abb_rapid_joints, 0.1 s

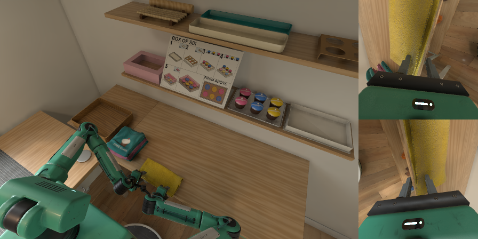R joints 57 33 -101 133 11 -97 10, 429 -87 8, 65 0 -76, 76 0 65, 36. L joints 75 29 -119 132 17 -92 27, 439 92 4, 66 0 -75, -75 -1 -66, 43. Torso joints 680. Base. Camera 129 -342 1091, 58 32 -75, 48 -88 0
T_ROB_R: MoveAbsJ [56.9,33.1,-100.7,132.6,10.5,-97.2,10.4], vmax, fine, tool0;
T_ROB_R: g_MoveTo 36.2;
T_ROB_L: MoveAbsJ [74.6,28.5,-118.9,131.6,16.8,-91.6,27.2], vmax, fine, tool0;
T_ROB_L: g_MoveTo 42.7;
Set_torso [680.4];
Set_base [0.0,0.0,0.0];

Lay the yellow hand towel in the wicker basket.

T_ROB_R: MoveAbsJ [56.8,33.0,-100.8,132.8,10.5,-97.4,10.5], vmax, fine, tool0;
T_ROB_R: g_MoveTo 33.6;
T_ROB_L: MoveAbsJ [74.6,28.4,-118.7,132.0,17.3,-92.1,27.1], vmax, fine, tool0;
T_ROB_L: g_MoveTo 39.0;
Set_base [0.0,-0.1,0.0];
